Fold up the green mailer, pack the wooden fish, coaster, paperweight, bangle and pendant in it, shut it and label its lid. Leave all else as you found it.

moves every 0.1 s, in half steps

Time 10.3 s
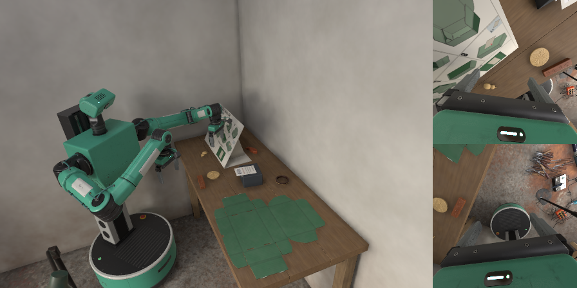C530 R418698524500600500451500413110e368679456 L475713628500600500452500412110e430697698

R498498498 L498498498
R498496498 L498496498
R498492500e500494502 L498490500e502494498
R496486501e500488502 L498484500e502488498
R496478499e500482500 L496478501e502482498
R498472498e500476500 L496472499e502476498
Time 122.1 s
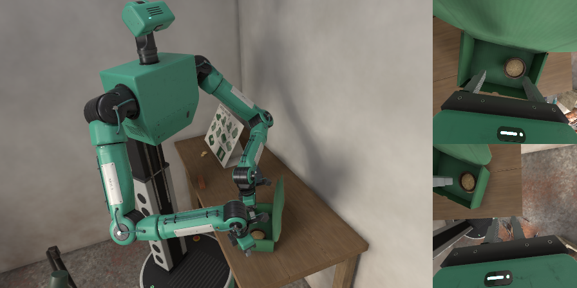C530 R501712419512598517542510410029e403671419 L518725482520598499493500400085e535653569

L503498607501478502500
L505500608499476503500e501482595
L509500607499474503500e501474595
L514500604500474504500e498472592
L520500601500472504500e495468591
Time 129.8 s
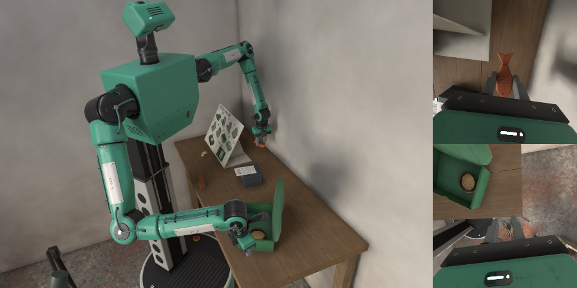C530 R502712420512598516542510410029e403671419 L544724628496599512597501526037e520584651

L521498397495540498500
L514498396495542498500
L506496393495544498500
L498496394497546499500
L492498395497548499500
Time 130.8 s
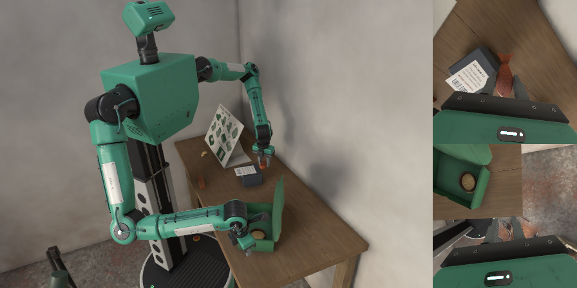C530 R502712420512598516542510410029e403671419 L540724570506600507581500442037e527612640

L461498401502546499500
L459498402502544499500
L458498403501542497500
L459498402501540497500e516564432
L459498402501540497500e519560424
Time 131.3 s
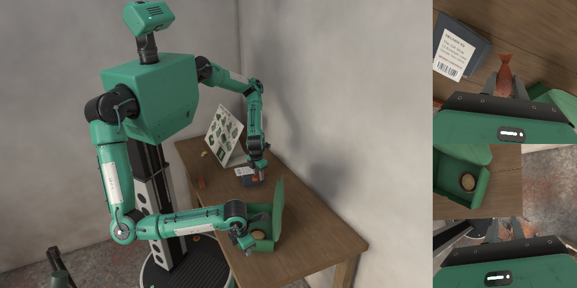C530 R502711420512598516542510410029e403671419 L529724542510599506551500414037e531630625

L461498401502538495500e515560420
L463498400500536496500e513556416
L465496399501534497500e512550410
L469498399501534497500e509546407
L473498398500532496500e507540403
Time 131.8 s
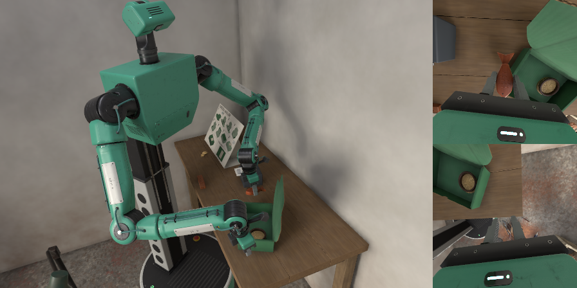C530 R502712420512598516542510410029e403671419 L521724514515599503518500402037e534645602

L477496396500528496500e506534402
L481496396499526498500e505526400
L486496396499526498500
L492496395499524498500
L496498395499520498500
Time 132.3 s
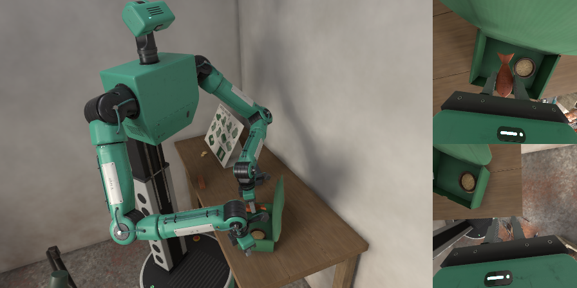C530 R501712420512598516542510410029e403671419 L517724484517599499494500400037e535652574

L498514403499518498500e493508408
L500536418499516498500e488508419
L499566452e475516448
L497586484497502499500e468524475
L498574501
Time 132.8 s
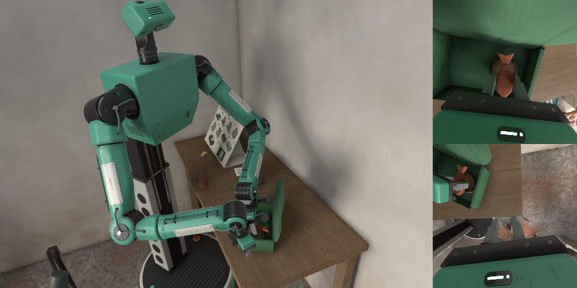C530 R501712419512598517542510410029e403671419 L517740469518598498485501401037e529657556

L500548504
L500524504
hold
hold
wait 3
L499498503
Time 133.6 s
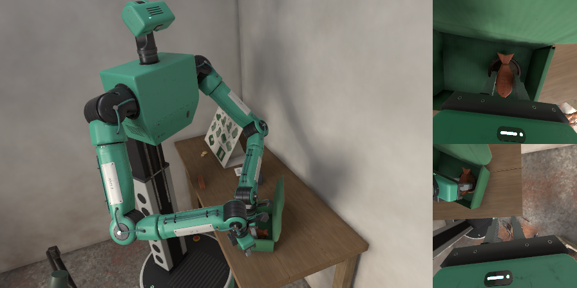C530 R501712419512598516542510410029e403671419 L517745469518598497485500401037e527659556

L500500504
hold
hold
hold
L498498501500500500514
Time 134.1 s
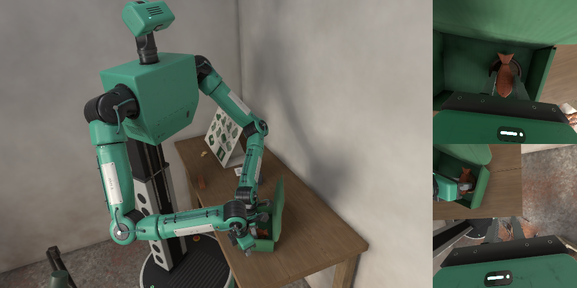C530 R501712419512598517542510410029e403671419 L517745470518598497485500401037e527659556

L498498501500500500509
hold
hold
L499472503
L499428503
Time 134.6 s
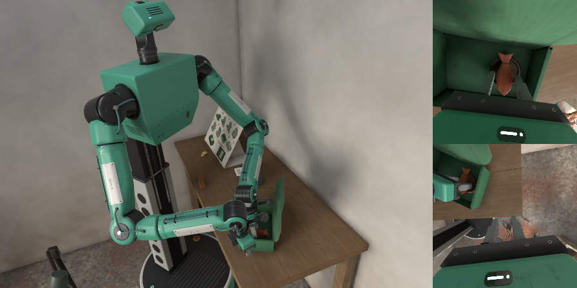C530 R501712419512598517542510410029e403671419 L517740470518598497485500401046e528658557

L493406512500504500500e535470517
L479414535500512500500e537470531
L462442558500518500500e525480548
L450476580500524500500e514490562
L442496592500528500500e506494568
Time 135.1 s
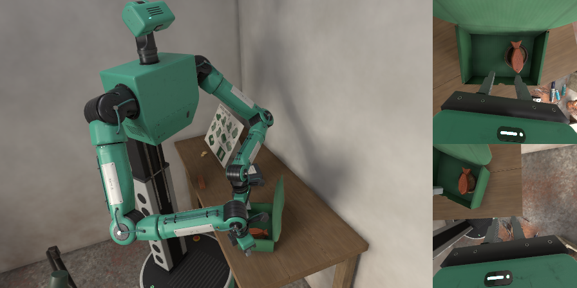C530 R501712420512598517542510410029e403671419 L508725484518598494470499405046e535652568

L439502596500528500500e502494570
L440502593502528499500e501492566
L440504591502530499500e499490563
L441504590500530500500e497488563
L440504593500528500500e495488563
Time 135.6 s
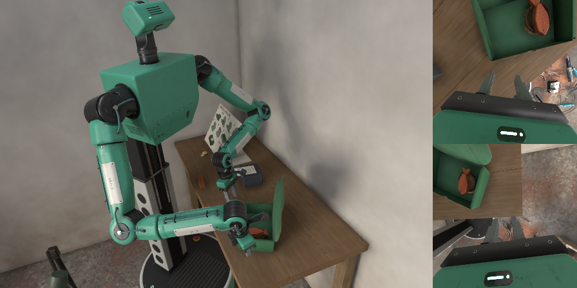C530 R501712420512598517542510410029e403671419 L492726509516598489444500417046e535650587

L440502593500528500500e494488561
L440502591500528500500e492488557
L440502589500528500500e489488556
L439502589500528500500e487488555
L440502591500528500500e486486553
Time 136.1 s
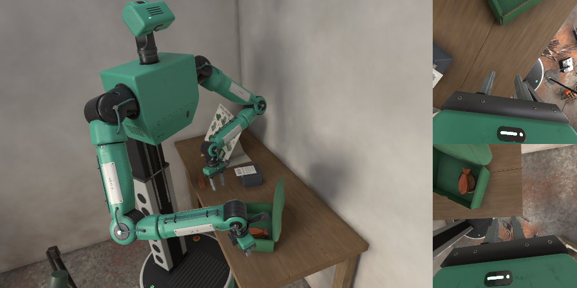C530 R501712420512598516542510410029e403671419 L475727534513598485424500435046e532647604

L440502591500528500500e485484552
L440502591500528500500e484484550
L440502591499528498500e483484548
L440502591499528498500e480484550
L440504591500528500500e468482562
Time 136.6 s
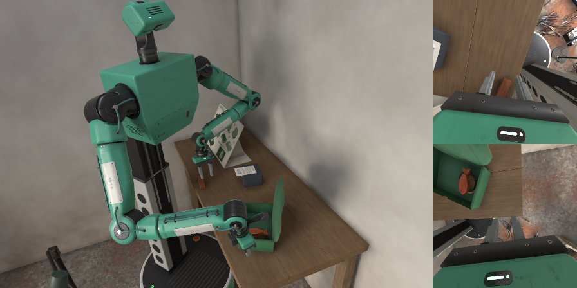C530 R502712420512598516542510410029e403671419 L459727560509598481409500459046e526643618

L440504591500528500500e465480566
L440502591500528500500e462478565
L453500569500522500500e472482547
L477500531
hold
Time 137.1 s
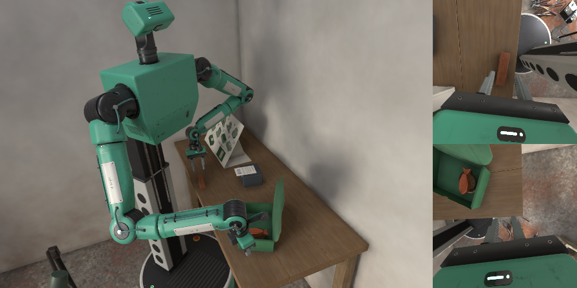C530 R501711420512598516542510410029e403671419 L448728577505598480403500476046e518639632

L499500498
hold
hold
hold
L496500500
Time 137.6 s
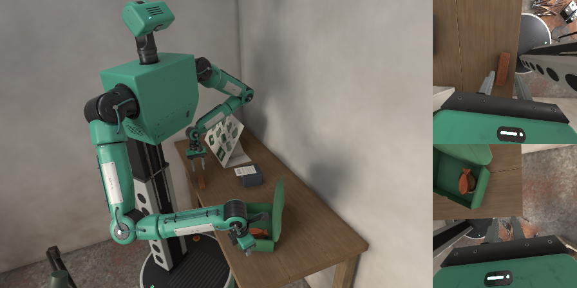C530 R501711420512598516542510410029e403671419 L448728577505598480403500476046e518639632

hold
hold
hold
L499538503500502500517
L499578507
L499590507e491536473
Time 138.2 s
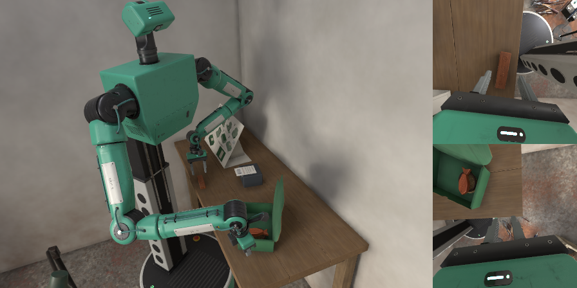C530 R501712420512598516542510410029e403671419 L448734577505598480403500477061e517642630

L500584504e492536470
L500562500e491526478
L498538501e494516487
L498516501
L498504501
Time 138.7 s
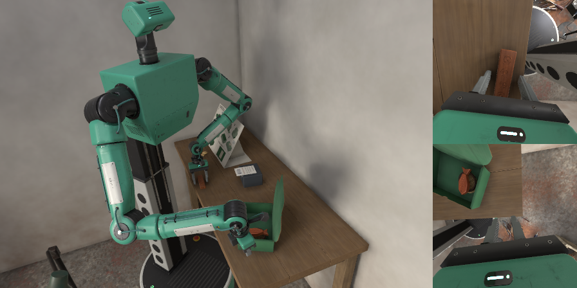C530 R501712420512598516542510410029e403671419 L448752578505598480403500477063e515649625

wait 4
L500498500
hold
L499498498
hold
hold
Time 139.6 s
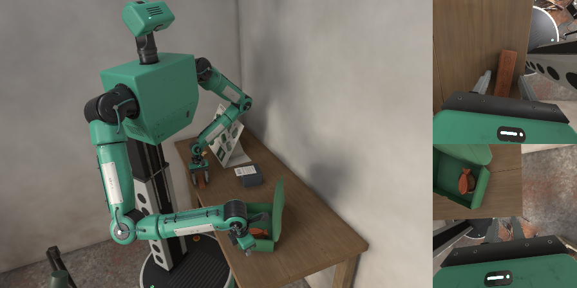C530 R502712420512598516542510410029e403671419 L449752578505598480403500477063e515648625

hold
L498500501500500500460
L498500501500500500460
L498498501500500500460
L498498501500500500468
hold
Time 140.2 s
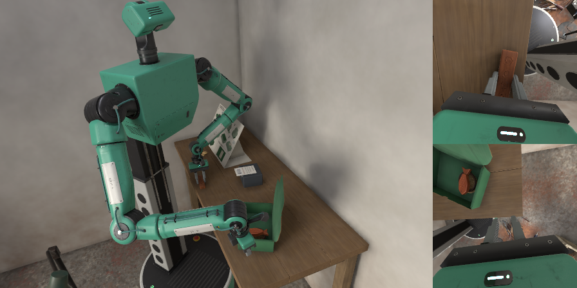C530 R502712420512598516542510410029e403671419 L449752578505598480403500477031e515648625

hold
L497474499
L497432499
L503404496499498498500e519456526
L508398489499496498500e521454525
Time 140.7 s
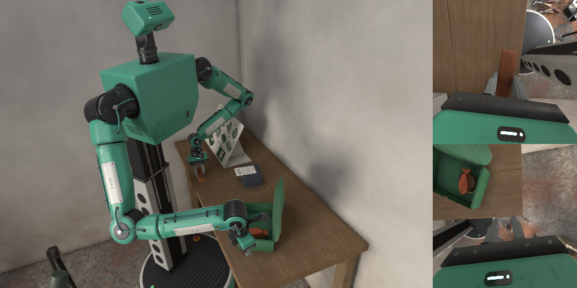C530 R501711420512598516542510410029e403671419 L449736577505598480403500476031e517642629

L523414474500488500500e520462519
L545438450500478500500e522474505
L560462431499472498500e522488490
L566484426499470498500e522500476
L567496423500468500500e523508469
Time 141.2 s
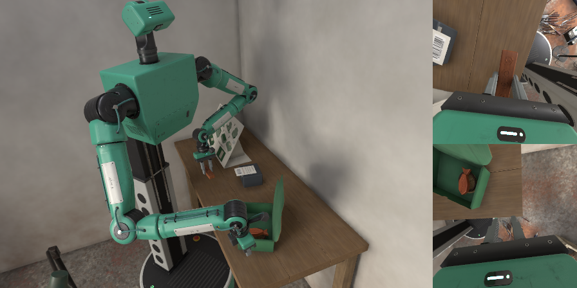C530 R502712420512598516542510410029e403671419 L464725561509598482411500454031e523637628

L567498423500468500500e522512467
L567498423499468498500e522514463
L568498425499468498500
L568498425500468500500
L567498423500468500500
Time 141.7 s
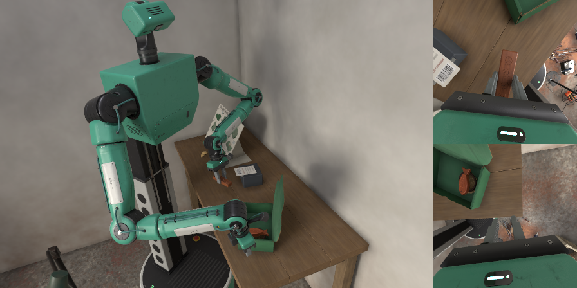C530 R502712420512598516542510410029e403671419 L484724540515598485430500429031e528640618

L568498425500468500500e522514449
L570496424499468498500e523512447
L570498424499468498500e519514447
L567498423500468500500
L566496426500470500500
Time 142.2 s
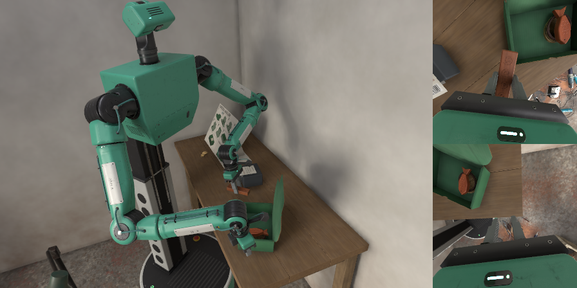C530 R502712420512598516542510410029e403671419 L504724518518598491456500410031e533645604

L566496426499470498500
L568500425499468498500e512514437
L568502425500468500500e512512432
L556524437500474500500e501518442
L536560459499482498500e487526455
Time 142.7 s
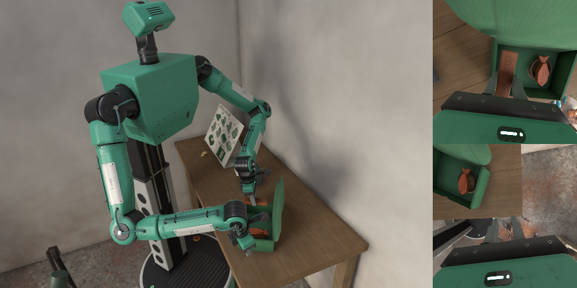C530 R502712419512598516542510410029e403671419 L521728499520598497482500402031e536649588

L517586481499490498500
L505596496
L498586501
L495562503
L496534502e493508490
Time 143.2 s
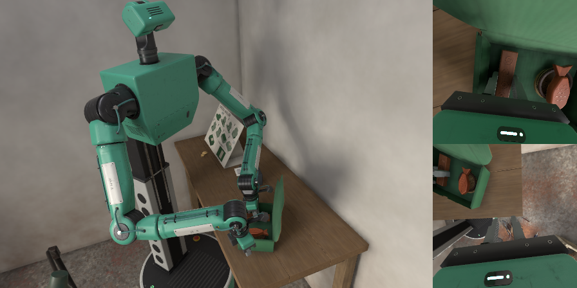C530 R501712420512598516542510410029e403671419 L522750497521598497485500401031e529657582

L497512504
hold
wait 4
L499500503
hold
hold
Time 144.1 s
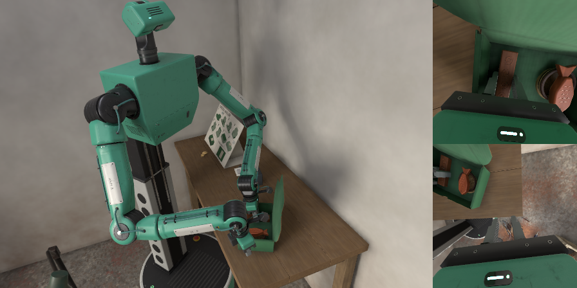C530 R501712420512598516542510410029e403671419 L523751498521598497485500401031e529657582

L499500503500500500514
L499500503500500500509
hold
hold
L499474498
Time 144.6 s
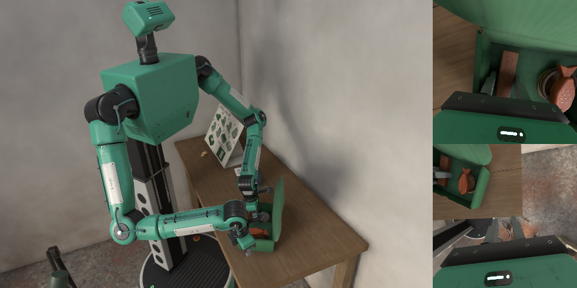C530 R501712420512598516542510410029e403671419 L522751498520598497485500401040e529657582

L500430500
L499402503e528468517
L496398506e532464516
L487414524503508501500
L471442556503520501500
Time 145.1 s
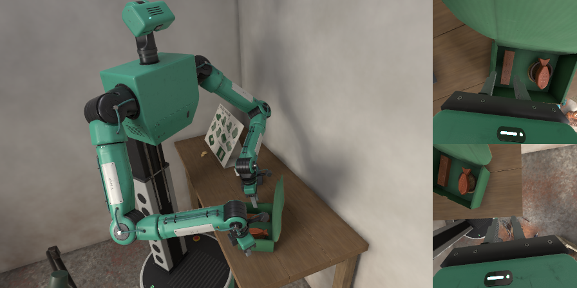C530 R502712419512598517542510410029e403671419 L521727502520598496480500402040e535650588

L461470581503528501500
L456490592505532502500
L453500596505534502500e500464569
L453502596504534503500e499460567
L454502593504534503500
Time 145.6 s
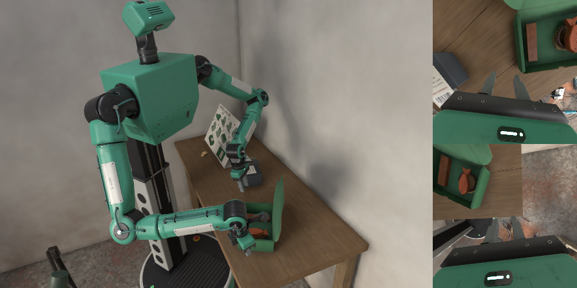C530 R501711420512598516542510410029e403671419 L510725525517598494453503412040e535640608

L454502593505532502500
L454500593505532502500
L452500594504532503500
L454502593504532503500e487456557
L454502593504534503500e488454550
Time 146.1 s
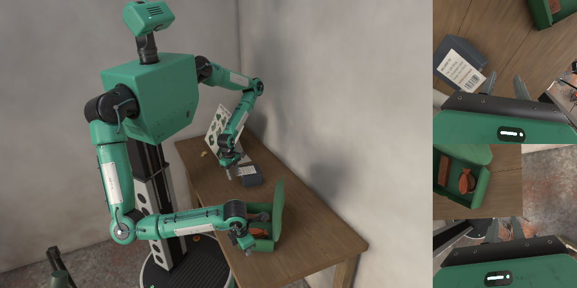C530 R501712420512598516542510410029e403671419 L496726553513599493426505433040e531629626

L454500593503534501500e484454550
L454502593504532500500
L454502593505532502500
L452500594504532503500
L452500594504532503500
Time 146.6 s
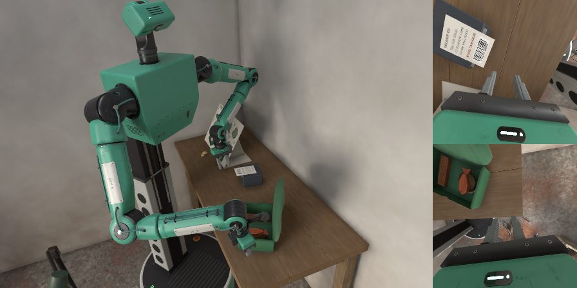C530 R502712420512598516542510410029e403671419 L484726580509599493408505461040e526617639

L454502593504534503500
L454502593504534503500
L454500593504532500500
L454500593504532500500
L454502593504532503500
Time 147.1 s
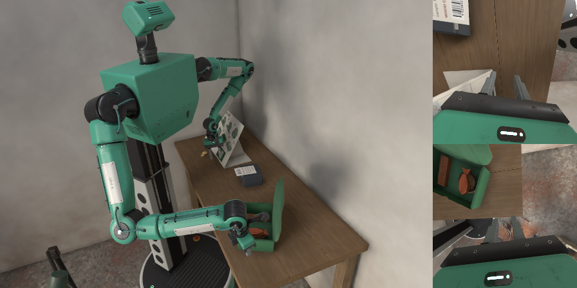C530 R502712420512598516542510410029e403671419 L473727603506600494401505489040e521607647

L454500593504532503500e494482510
L454500593504532500500
L454502593504532500500
L452500594504534503500
L454500593504534503500
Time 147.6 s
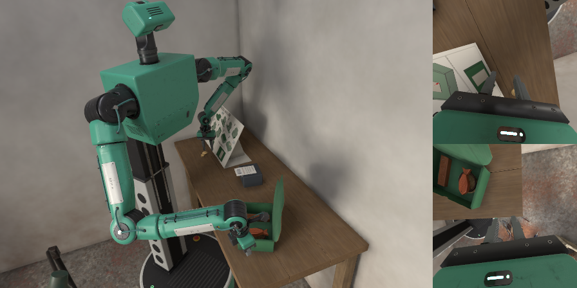C530 R502711420512598516542510410029e403671419 L459728632502600496403503525040e518604650

L455502595505532502500e481504511
L452502594505532502500e477506513
L452500594505534502500e481516507
L465500570503526501500
L484498532
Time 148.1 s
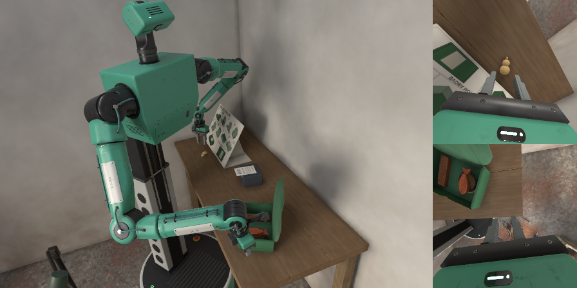C530 R501711420512598516542510410029e403671419 L448728655500600499414500550040e514608652

L495498507
hold
hold
hold
hold
L496500497
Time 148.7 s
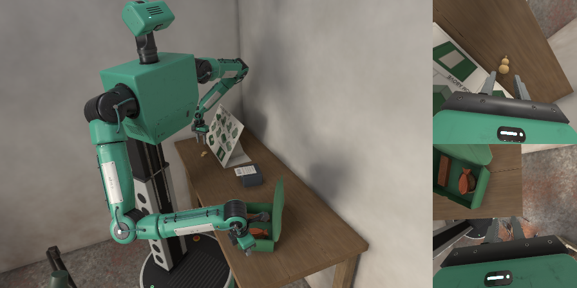C530 R502711420512598516542510410029e403671419 L448728655500600500413500550040e513608652

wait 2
L497498499
hold
L498504501500500500528
L504536513
L509572524500502500500
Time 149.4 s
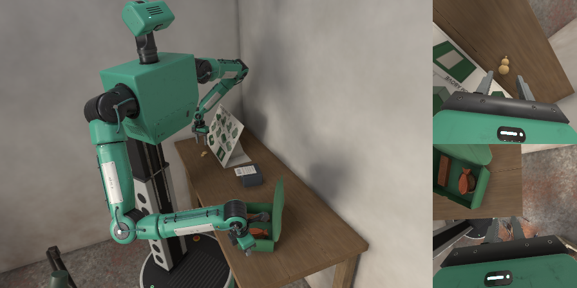C530 R502712420512598516542510410029e403671419 L449732656500600500413500550063e513611651

L509588522
L504586513
L502564504
L498538501e494534487
L497516499502500499500
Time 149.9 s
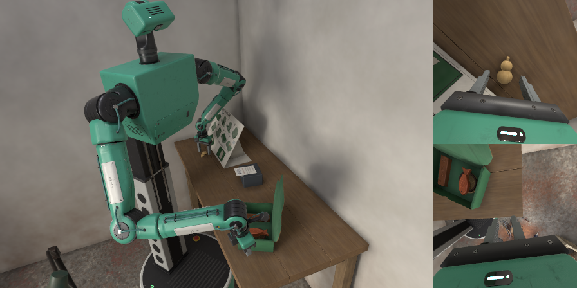C530 R502711420512598516542510410029e403671419 L450752659500600499414500551068e508625648

hold
L498498501
hold
hold
hold
L497498499500500500463
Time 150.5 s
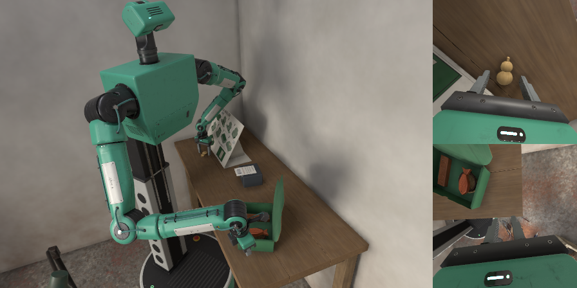C530 R502711420512598516542510410029e403671419 L450752659500600500414500551068e508626647

hold
hold
hold
hold
hold
L497474499500500500495
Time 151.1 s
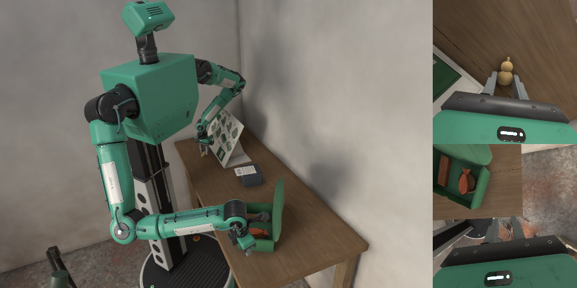C530 R502712420512598516542510410029e403671419 L450752659500600500414500551035e508626647

L497430499
L500402496500498500500
L504396485499496498500
L512412461499488498500
L523440431500478500500
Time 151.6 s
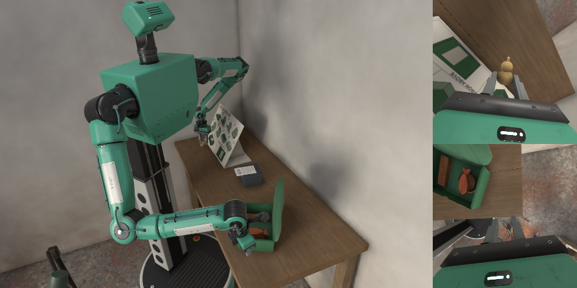C530 R501711420512598516542510410029e403671419 L453727653500600501411500545035e514606652

L530466410500472500500
L533486402497468499500
L532496400497468499500
L532500400500468500500
L534498399500468500500
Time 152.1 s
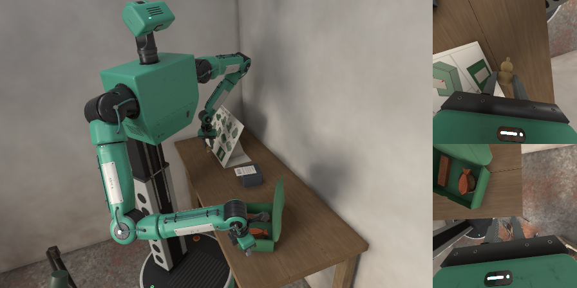C530 R502711420512598516542510410029e403671419 L462725626500600500401500516035e517600652

L534498399500468500500
L532498400500468500500e513524485
L532500400499468498500e515532481
L534500399499468498500
L532498400500468500500
